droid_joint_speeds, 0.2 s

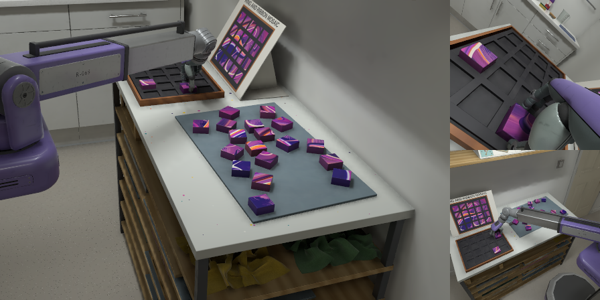R joints -30 83 282 33 -64 -65, 702 490 37, 0 0 -100, 9 100 0, 44, tips 15 15 122, 24 75 123, 6 75 123, -8 28 64, -17 31 56. Torso joints 695. Base. Camera -4 -1182 827, 40 77 -50, 90 -43 5

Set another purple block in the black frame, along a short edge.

[0.00, -0.01, 0.002, 0.00, 0.01, -0.01, 0.68, -0.007, -0.087, 0.025, 0.004, 0.052, 0.012, -0.002, 0.035, 0.009, 0.001, -0.002, 0.007, 0.002, -0.001, -0.005, 0.000, 0.000, 0.000, 0.00]
